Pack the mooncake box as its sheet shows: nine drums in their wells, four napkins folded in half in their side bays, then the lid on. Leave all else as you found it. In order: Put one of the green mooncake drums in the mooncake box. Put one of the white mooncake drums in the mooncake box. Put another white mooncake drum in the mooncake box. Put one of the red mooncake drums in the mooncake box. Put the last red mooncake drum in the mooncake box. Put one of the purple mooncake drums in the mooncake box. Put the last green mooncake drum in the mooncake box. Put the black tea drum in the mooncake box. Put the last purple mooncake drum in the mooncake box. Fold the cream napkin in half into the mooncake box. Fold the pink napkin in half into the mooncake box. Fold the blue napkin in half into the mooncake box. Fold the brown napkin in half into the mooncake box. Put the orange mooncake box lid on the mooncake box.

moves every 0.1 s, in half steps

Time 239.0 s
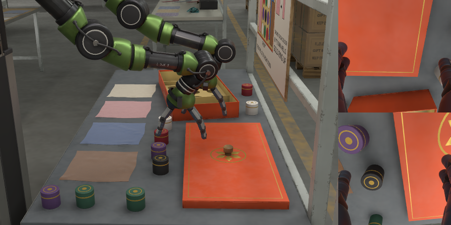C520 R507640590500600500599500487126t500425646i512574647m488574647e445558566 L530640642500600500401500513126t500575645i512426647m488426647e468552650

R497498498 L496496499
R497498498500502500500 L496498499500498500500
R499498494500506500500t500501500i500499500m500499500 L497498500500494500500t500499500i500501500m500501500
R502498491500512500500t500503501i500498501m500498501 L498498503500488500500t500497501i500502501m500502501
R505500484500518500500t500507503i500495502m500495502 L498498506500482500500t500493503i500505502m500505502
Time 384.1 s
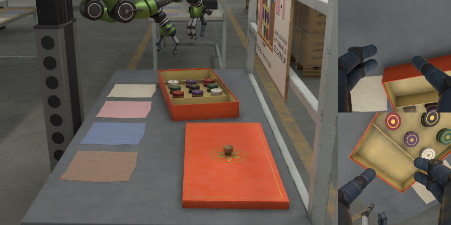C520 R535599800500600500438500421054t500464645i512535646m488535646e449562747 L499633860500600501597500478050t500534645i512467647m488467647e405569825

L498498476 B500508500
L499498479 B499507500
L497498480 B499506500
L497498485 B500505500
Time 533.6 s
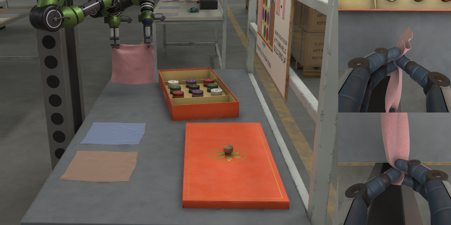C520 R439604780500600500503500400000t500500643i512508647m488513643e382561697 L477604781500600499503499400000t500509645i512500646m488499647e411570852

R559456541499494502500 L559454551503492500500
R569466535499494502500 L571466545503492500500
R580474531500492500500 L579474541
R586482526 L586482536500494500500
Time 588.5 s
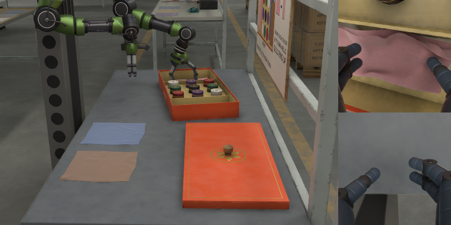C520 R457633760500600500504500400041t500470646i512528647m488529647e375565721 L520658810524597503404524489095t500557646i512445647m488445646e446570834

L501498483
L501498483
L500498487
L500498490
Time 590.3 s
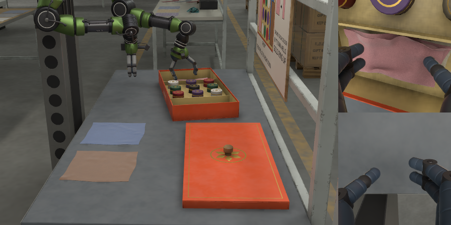C520 R457633760500600500504500400041t500470646i512528647m488529647e375565721 L520650808524597503404524488083t500550646i512450647m488450647e444570834

L495456504499478502500t500493500i500505500m500506500
L495454504500470503500t500499500i500502500m500501500
L494452501500466503500t500496500i500503500m500503500
L496452502499464504500t500499500i500502500
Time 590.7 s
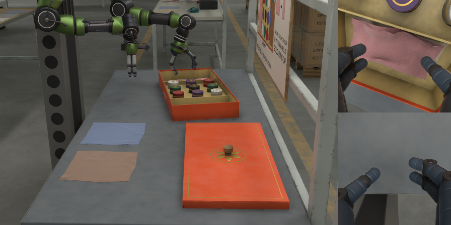C520 R457633760500600500504500400041t500470646i512528647m488529647e375565721 L519643808522597506407523472078t500547646i512452647m488453647e442571835

L494452501498462503500t500496500i500503500m500503500
L496458502498466503500t500499500i500502500m500502500
L496468502499474502500t500501500
L497478500499484502500t500501500
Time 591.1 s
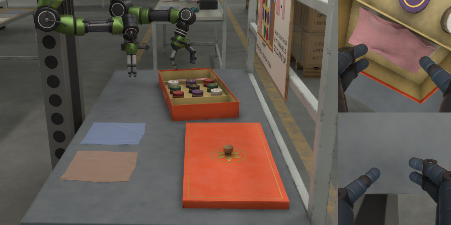C520 R457633760500600500504500400041t500470646i512528647m488529647e375565721 L519637808519598509413521456075t500546646i512454647m488454647e441571835

L497488500t500501500
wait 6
L499500502
hold
hold
hold
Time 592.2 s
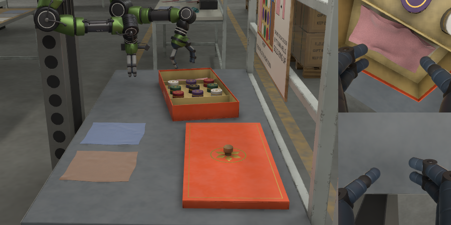C520 R457633760500600500504500400041t500470646i512528647m488529647e375565721 L519636808518598509414520454075t500546646i512454647m488454647e441571835

B500497499
L497498500 B502489495
B504478490
R498500493 B505467486
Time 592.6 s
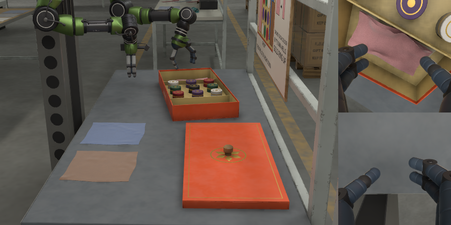C520 R457633756500600499502499400041t500470646i512528647m488529647e374565717 L519636803519598508413520455075t500546646i512454647m488454647e442571830

B506457482
B508448478
B508443475
B508440473
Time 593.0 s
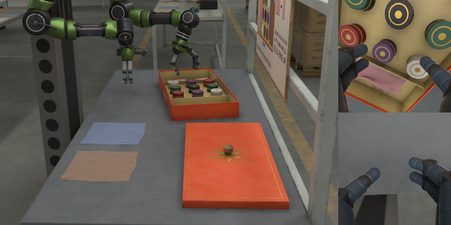C520 R455633729500600500496500400041t500470646i512528647m488529647e370565697 L520636772519598507410520461075t500546646i512454647m488454647e444571806

B508439473
B509441474
B508445476
B507451479
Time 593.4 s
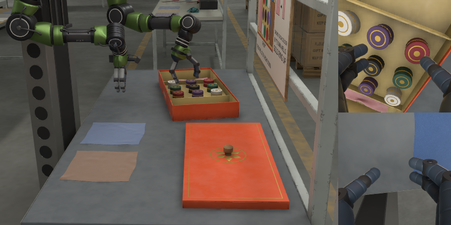C520 R450633698500600500488500401041t500470646i512528647m488529647e362565674 L518636737520598506407521468075t500546646i512454647m488454647e445571776

B506459483
B505470487
B503481491
hold
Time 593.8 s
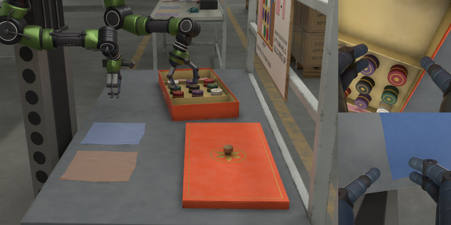C520 R446633682500600500484500401041t500470646i512528647m488529647e358565661 L516636717520598506406521472075t500546646i512454647m488454647e445571760

hold
L500500507
hold
hold
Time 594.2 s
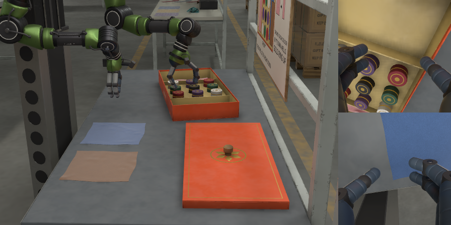C520 R446633683500600500484500401041t500470646i512528647m488529647e358565661 L516636719520598505406520472075t500546646i512454647m488454647e445571760

hold
hold
hold
hold
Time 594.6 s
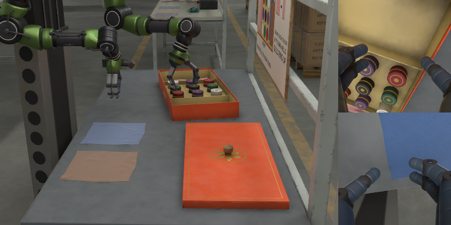C520 R446633682500600500484500401041t500470646i512528647m488529647e358565661 L516636717520598505406521472075t500546646i512454647m488454647e445571760

hold
R496500502 L496498499500498500500i500501500
R494502501 L491498495499494502500i500501500
R489504501 L484498488499488502500t500496500i500503500m500503500
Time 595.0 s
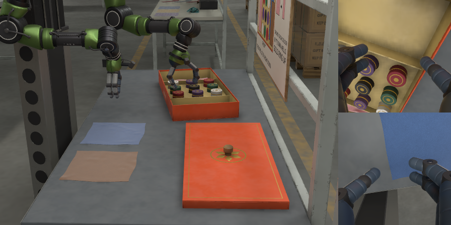C520 R446633682500600500484500401041t500470646i512528647m488529647e358565661 L516636718520598505406520471075t500546646i512454647m488454647e445571760

R483504502500498500500 L476498482499482504500t500497500i500503500
R478506503 L467498474498474506500t500494500i500505500m500505500
R475508503500496500500i500501500 L460498469498468506500t500498500i500503500m500503500
R471510505 L457498464495464506500t500495500i500503500m500503500
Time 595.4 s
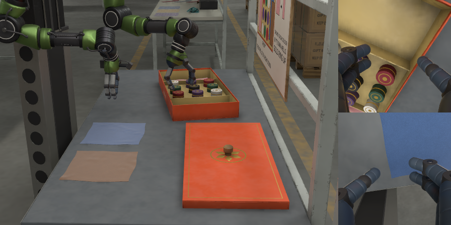C520 R443634683500600500485500401041t500470646i512529647m488529647e356564661 L511636714516598507410518459066t500542646i512458647m488458647e443571760

R468512506500496500500 L454498462495460506500t500490499i500507500m500507500
R466512504 L452500461494460508500t500498500i500502500m500502500
R466512504500496500500 L448500460494460508500t500494499i500506499m500506499
R466512504 L446500458494460508500t500503500i500501500m500501500
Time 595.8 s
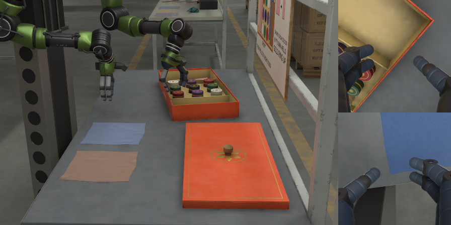C520 R438636683500600500487500401042t500470646i512529647m488529647e352562660 L504636708511599508421513440057t500536645i512462647m488462647e440572761

R466512504500496500500t500499500m500501500 L445502457495460506500t500500501
R468512503 L443504456494460505500t500501500i500501500m500501500
R468512503500496500500 L440506456495460504500i500500501m500501500
R469512504 L439508455495460504500t500495499i500504500m500504500
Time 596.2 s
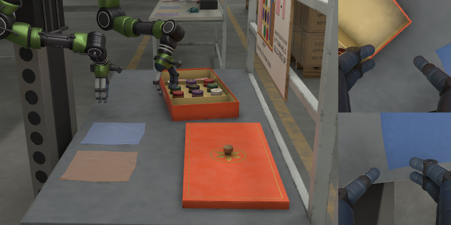C520 R433638684500600500489500401043t500469646i512529647m488530647e348560658 L495636700506600507436509424055t500536645i512464647m488464646e436572764

R471510505 L436510456495460504500t500497500i500503500
R474512505500498500500 L437510454493460502500t500495500i500504500m500504500
R479512504 L436510456493460502500t500490499i500508499m500508499
R485512503500498500500 L437510457493462502500t500498500i500502500m500502500
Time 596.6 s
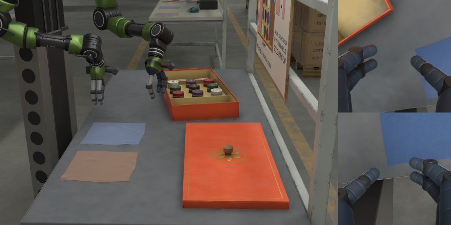C520 R429640684500600500490500401043t500469646i512529647m488530647e346558657 L485638693503600506455507411046t500531645i512468647m488468646e431572767

R489510501 L438512460493464502500t500494499i500505499m500505499
R494510501 L441514462493466502500t500504501i500499501m500499501
R497510500 L443516466493468502500
R499510502 L445518470494470501500t500504501
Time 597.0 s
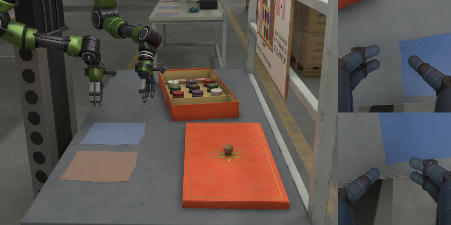C520 R428642684500600500491500400043t500469646i512529647m488530647e345558656 L475640686501600503473503404043t500530645i512470647m488470647e429572770

R499510502 L450518474494472501500
R499508502 L456516479496476502500
R499508502 L463514482497482500500
L473510486497486500500
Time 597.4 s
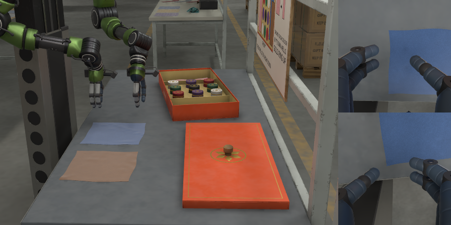C520 R428644684500600500491500400043t500469646i512529647m488530647e346558656 L468643682500600502487502401045t500531646i512469647m488470647e428572773

L479506491
L488502496498494499500
hold
R500500500
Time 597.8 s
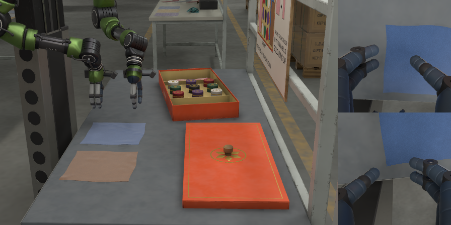C520 R428644685500600500491500400043t500469646i512529647m488530647e346558656 L465644681501600501491501400045t500531646i512469647m488470647e428572774

hold
hold
hold
R499504502 L502506501
R499518502e501518498 L502518501e500518500
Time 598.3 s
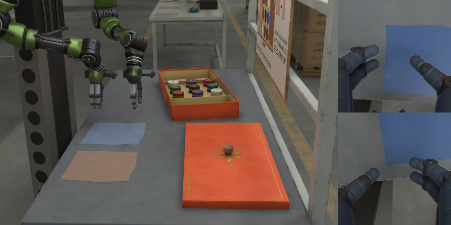C520 R428644684500600500491500400043t500469646i512529647m488530647e346558657 L465644681501600501491501400045t500531646i512469647m488470647e428572774

R499534502e501534498 L500534500e500534500
R502544501e501548498 L499544502e500548500
R502540501e500544500 L499540502e500544500
R500526500e500530500 L499526502e500530500
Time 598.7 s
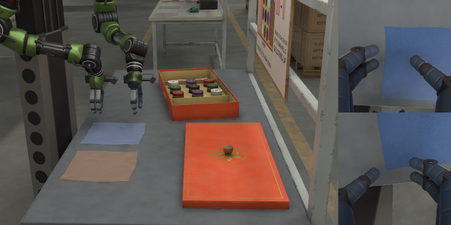C520 R428650685500600500491500400043t500469646i512529647m488530647e346564656 L465650681501600501491501400045t500531646i512469647m488470647e428578774

hold
hold
R499502502
hold
hold
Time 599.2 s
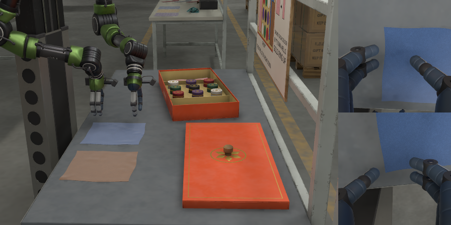C520 R428652684500600500491500400043t500469646i512529647m488530647e346566656 L465652681501600501491501400045t500531646i512469647m488470647e428580774

hold
R500504500 L500504500
R500508500 L500508500
R500514500 L500514500
R500522503 L500522500
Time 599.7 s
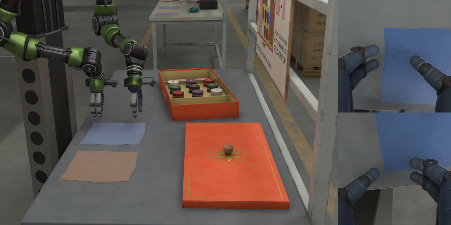C520 R428653684500600500491500400043t500469646i512529647m488530647e346566657 L465653681501600501491501400045t500531646i512469647m488470647e428580773

R500528503 L501528498499500502500
R502530501 L500532497
R500532500 L500532497
R500532500498500499500 L498532499
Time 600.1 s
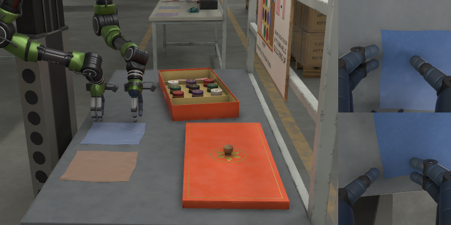C520 R428658685500600500491500400043t500469646i512529647m488530647e348567657 L465658680500600500491500400045t500531646i512469647m488470647e428580772

R499532502 L498532499
R499530502 L498530499
R500524500 L500524500
R500518500 L500518500
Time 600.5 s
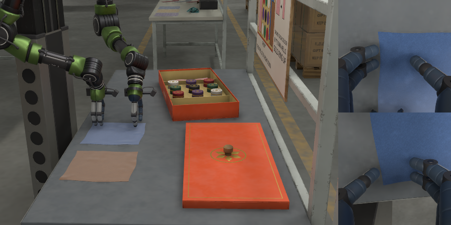C520 R428663684500600499491499400043t500469646i512529647m488530647e350568656 L465663680500600500491500400045t500531646i512469647m488470647e429580771

L500510500500500500500
hold
hold
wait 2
R499502502 L500502500
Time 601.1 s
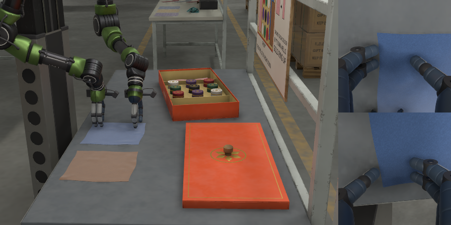C520 R428664684500600499491499400043t500469646i512529647m488530647e350568657 L465664680500600501491501400045t500531646i512469647m488470647e430580770

R499504502
R500506500 L500504500
R500506500 L499506502
R500506500 L499506502
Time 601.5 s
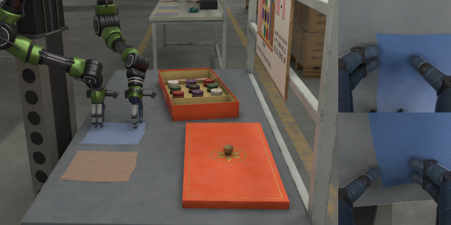C520 R428664684500600499491499400043t500469646i512529647m488530647e350569657 L465664680500600500491500400045t500531646i512469647m488470647e430580770

R500508500i500501500 L499508502i500501499
R500506500 L499506502
hold
R500504500i500501500 L500504503
hold
Rt500499500 Lm500500499
Rm500499500 Lt500501500
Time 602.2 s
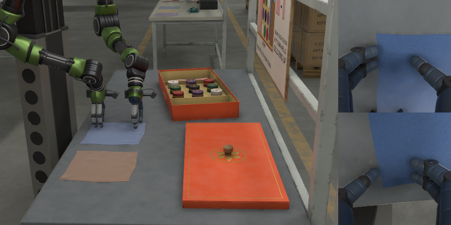C520 R428664685500600499491499400043t500469645i512529646m488530646e351569657 L465665680500600500491500400044t500531645i512470646m488470646e430580770

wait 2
Rt500505500i500495500m500495500 Lt500496500i500504500m500504500
L499504502
R500504497 Li500504500
Rt500505500i500495500m500495500 L499504502t500495500i500504500m500504500
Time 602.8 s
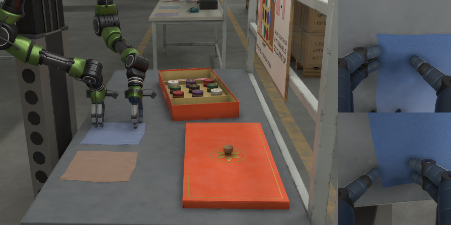C520 R428664684500600499491499400038t500472646i512526647m488529647e350569657 L465665680500600500491500400039t500530645i512474646m488473646e430580770

R500504497t500505500i500495500m500495500 Li500504500
R500504497t500505500i500495500m500495500 L499506502t500495500i500504500m500504500
R500504497t500506500i500495500m500495500 Lt500501500i500504500m500504501
R500504497t500506500i500495500m500494500 Lt500501500i500504501
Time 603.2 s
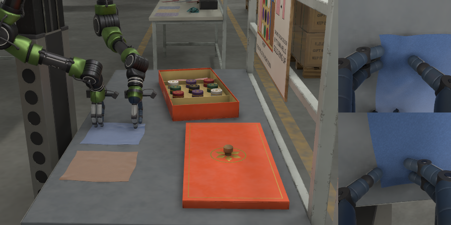C520 R428664684500600500490500400032t500474646i512520647m488527647e350569658 L465664679500600500491500400034t500528645i512478646m488477646e430580769

R500504497t500506500i500495500 L500506503t500501500i500504500m500504500
R500504497t500507499i500495500m500499499 Li500505500m500505500
R499504494t500507499i500495500 L500504500i500506500m500505500
Rt500507499i500495500
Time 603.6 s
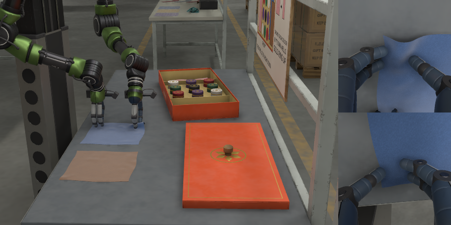C520 R428664684500600500491500400024t500479646i512515647m488525646e350569658 L465664679500600500491500400032t500529645i512483647m488478647e430580769

R499504494i500495500m500501500 L498504499i500505500m500501500
R499504494t500506500i500495500 Li500506500
Rt500505500i500495500
Rt500505500i500495500 Li500506500m500501500
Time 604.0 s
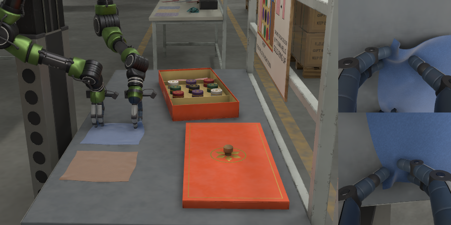C520 R428664683500600499491500400017t500484646i512511647m488526646e350569659 L465664679500600501491501400029t500528645i512488647m488477647e430580769

R498506499t500506500i500494500 Li500506500
Rt500506499i500499499 Li500506500
Rt500506499 Li500506499
Rt500506499 Li500506499
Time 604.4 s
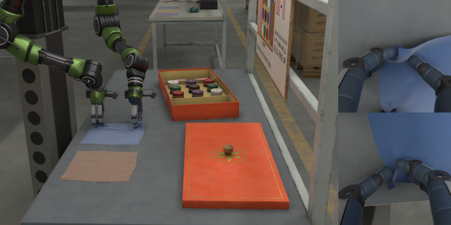C520 R428664683501600499490499400012t500489646i512511647m488526646e350568659 L465664679500600501491501400026t500528645i512494647m488477647e430580769

Lt500499500i500502499
Rt500505500 Lt500490497i500507496m500509497
Rt500506500 Lt500480493i500513493m500516494
Lt500475490i500517490m500521492
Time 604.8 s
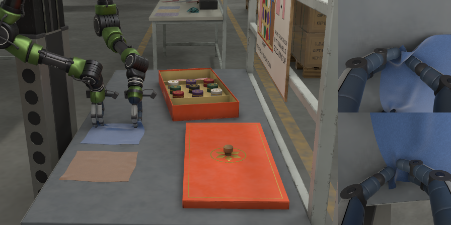C520 R428664683500600500491500400010t500491646i512510646m488526646e350569659 L465665679500600501491501400011t500520643i512501644m488484645e430580769

R498506496t500507499 Lt500481492i500514493m500516494
Rt500504498m500499500 Lt500485494i500513494m500510497
Rt500514493i500492497m500491498 Li500514493
Rt500521488i500485494m500484496 Lt500486494i500515493m500504500
